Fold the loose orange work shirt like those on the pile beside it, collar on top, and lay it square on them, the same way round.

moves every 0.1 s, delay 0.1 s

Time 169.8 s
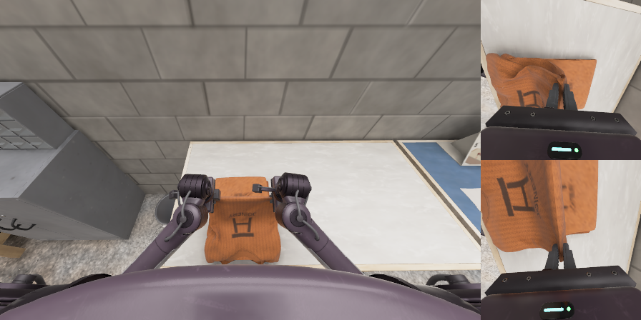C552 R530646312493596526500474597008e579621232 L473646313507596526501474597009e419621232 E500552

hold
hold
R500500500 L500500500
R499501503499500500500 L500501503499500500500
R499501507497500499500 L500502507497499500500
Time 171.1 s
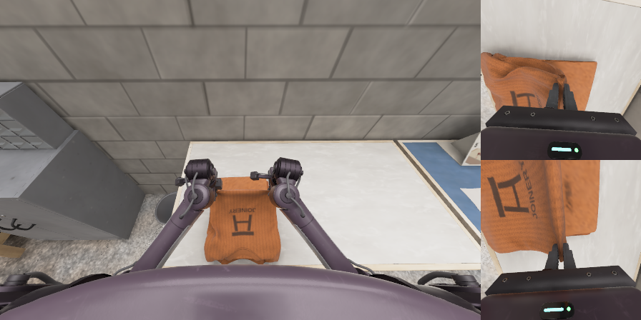C552 R530651323494599513500487599008e569623242 L473651324506599513501487599009e431623241 E500552

R500506511496500499500 L500506510496500501500
R500506511496500499500 L499506510496499500500
R500507510495500500500 L500506511496499500500
R500507510495500500500 L500507511496500501500
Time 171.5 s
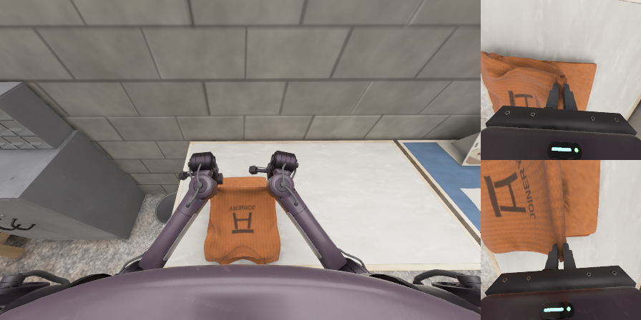C552 R530655329495600506500494600008e564623247 L473655329505600506500494600009e436623247 E500552

R500508510496500499500 L500508511495500501500
R500508510496500499500 L499509510495500500500
R500508511496500499500 L499508510496500500500
R500509510495500499500 L500508510496500501500
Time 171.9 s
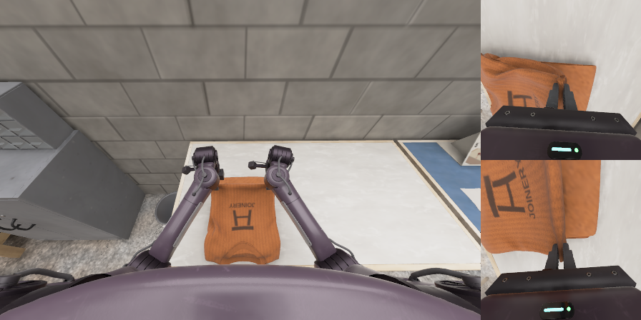C552 R530659334497600499500501600008e559622253 L473659334504600499500501600009e441622252 E500552

R499509510495500500500 L500509510495500501500
R500509510496500500500 L500509510495500500500
R500509510496500499500 L500509510496500500500
R500509510495500499500 L500509510496500501500
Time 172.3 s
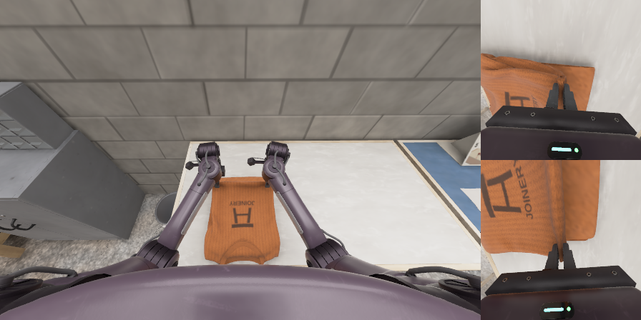C552 R530663338497600493500507600008e554620258 L473663338503600492500508600009e445620258 E500552

R500509510495500499500 L500509510496500501500
R500509510496500499500 L500509510496500500500
R500508509496500500500 L499509509496500500500
R500508509496500500500 L500508509496500501500
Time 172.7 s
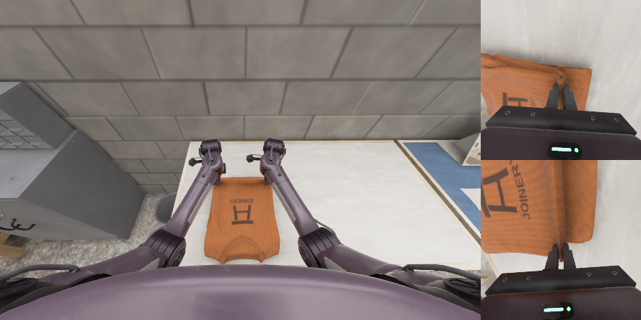C552 R530668343498599484500516599008e550617265 L473668343502599485500515599009e449617265 E500552

R500508509496500499500 L500508509496500501500
R500508509496500499500 L499508509496500500500
R500508509496500500500 L499508508496500500500
R500508508496500500500 L500508508496500501500
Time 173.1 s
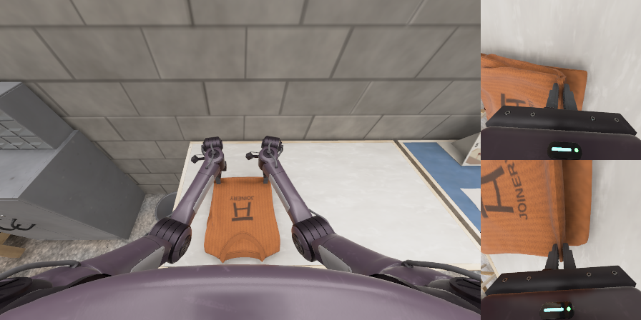C552 R530672348499597478500522597008e546612272 L473672348501598478500522598009e453613272 E500552

R500508507496500499500 L500508508496500501500
R501508507497500499500 L500507507496500500500
R500507507497500500500 L499507507497500500500
R500506506497500500500 L500507506497500501500
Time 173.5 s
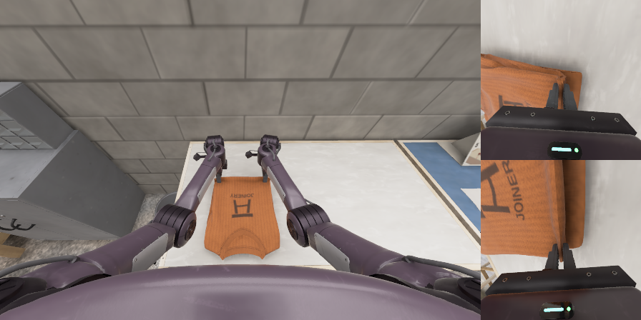C552 R530676351499596473501527596008e543607279 L473675351501596473500527596009e456607279 E500552

R500506506497500499500 L499506505497500501500
R500505505497500499500 L500505505498500500500
R499502502 L500503502499500500500
R500500499 L500500499
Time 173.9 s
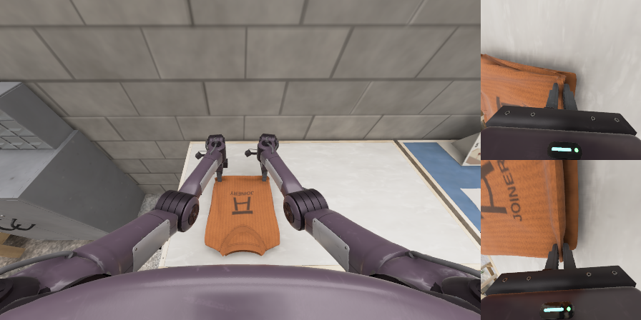C552 R530678353500595469501531595008e541600285 L473678353500595469500531595009e458601285 E500552

hold
hold
hold
R500499500500500500510 L499500500500500500510
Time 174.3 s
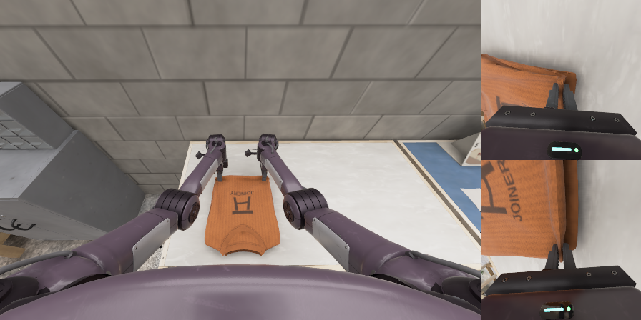C552 R530678354500595469501531595008e541600285 L473678354500595469500531595009e458600286 E500552

R500498500500500500521 L499499501500500500521
R500498501 L499497502
R501497502500500500530 L499497502501500500530
R500496503 L499497502
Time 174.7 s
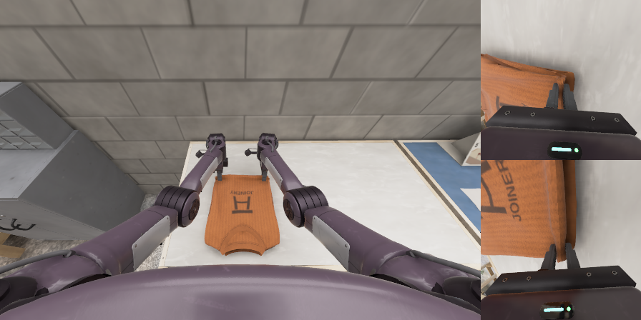C552 R530678355500595469501531595038e541599286 L473677355500595469501531595024e458599287 E500552

R500495503500500500509 L499495502500500500525
R500492502 L500492503
R501490502501500500500 L500490503
R501487503502500500500e499492506 L499488503501500500500
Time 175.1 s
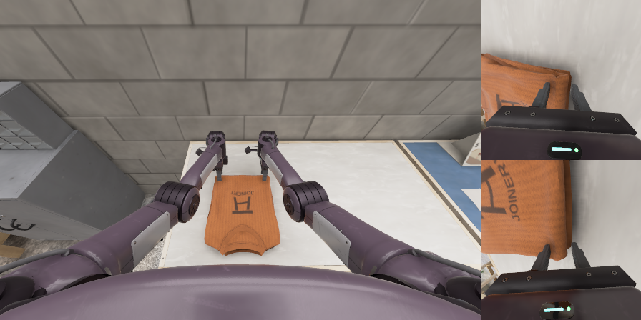C552 R530675357500595470501530595041e541597288 L473675357500595469501531595042e458596289 E500552

R501485503502500500505e499495504 L499485503503500500504
R500481503504500500500e502504497 L498481503505500500500
R502479501506500500514e505512491 L498479501506500500514
R504475499508500500500 L497475499507499500500
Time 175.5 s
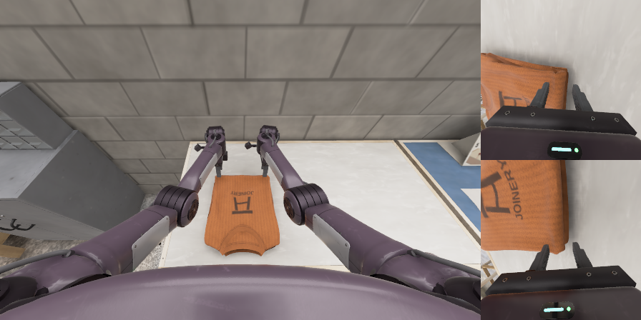C552 R530666359500597477500523597060e542600285 L473666359500597477501523597060e457601285 E500552

R507473496509500500517 L494473495509499500517
R512470492510500500500 L489470492510500500500
R517468488510500500519 L484468488510500500519
R522469483510500500500 L478469483511500500500
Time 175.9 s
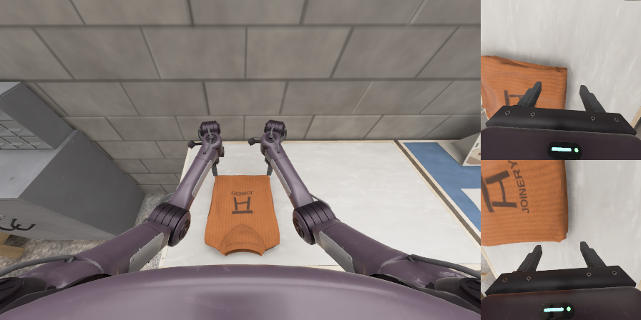C552 R534655356500600491500509600091e551610276 L469654357500600490500510600091e448611276 E500552

R527471480511500500519 L473472480511500500519
R531475479510500500500 L470475478509500501500
R533479479509501500500e529508479 L467479479508500501500
R533484482507501499500e526506480 L468484482508500500500
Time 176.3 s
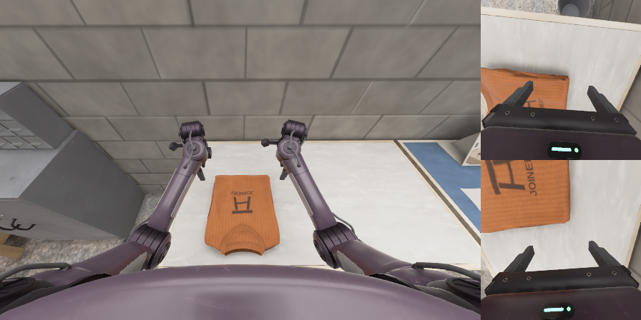C552 R549643347500600508501492600110e565617264 L454643347500600508501492600110e435618264 E500552

R529488485506500499500e518505482 L471488485507500500500
R523491489504500500500 L477492488504500500500
R516494492503500500500 L484494492502500500500
R508497496 L492497496
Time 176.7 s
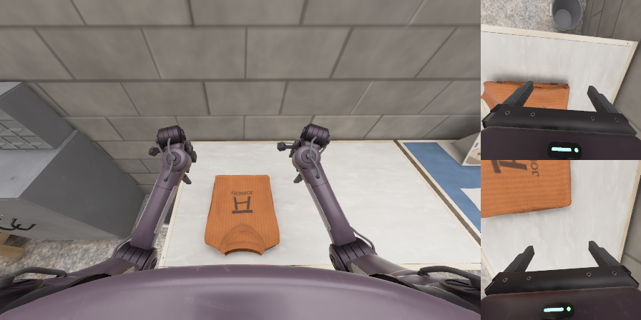C552 R558639343500599515500485599110e571619257 L445639343501599514501486599110e430620256 E500552

hold
hold
hold
hold
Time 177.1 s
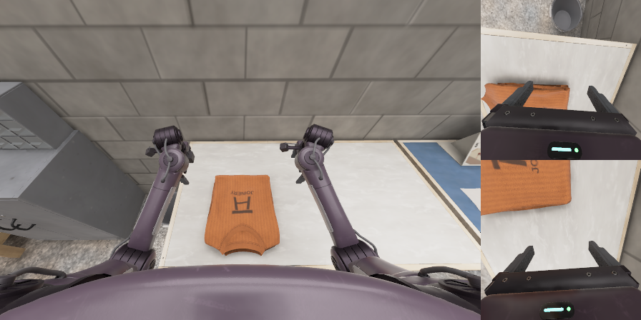C552 R558639343500599514500486599110e571619256 L445639343500599514501486599110e430620256 E500552

R500499498
hold
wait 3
L501499499
hold
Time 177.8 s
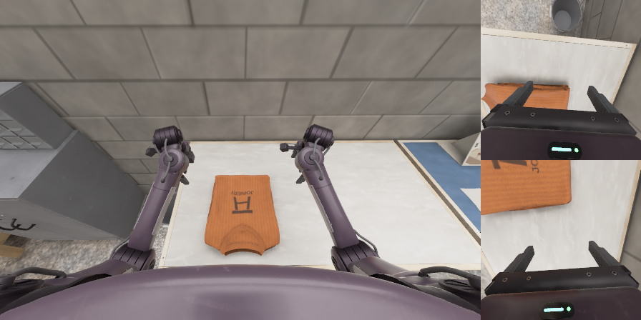C552 R558639343500599514500486599110e571619256 L445639343500599514501486599110e430620256 E500552

hold
hold
hold
hold
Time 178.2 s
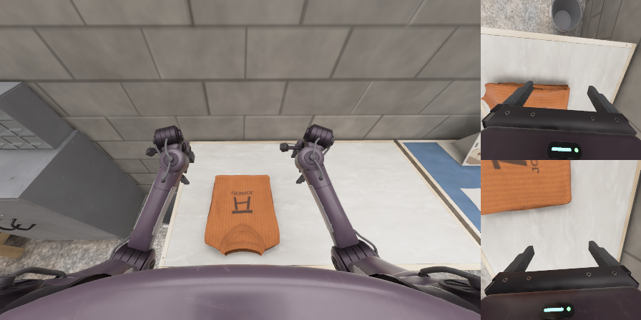C552 R558639343500599514500486599110e571619256 L445639343500599514501486599110e430620256 E500552

hold
hold
hold
hold
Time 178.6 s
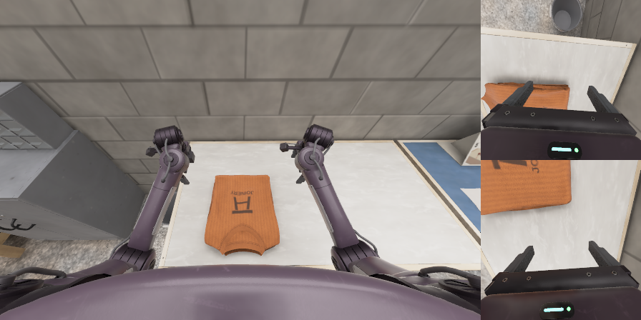C552 R558639343500599514500486599110e571619256 L445639343500599514501486599110e430620256 E500552

done
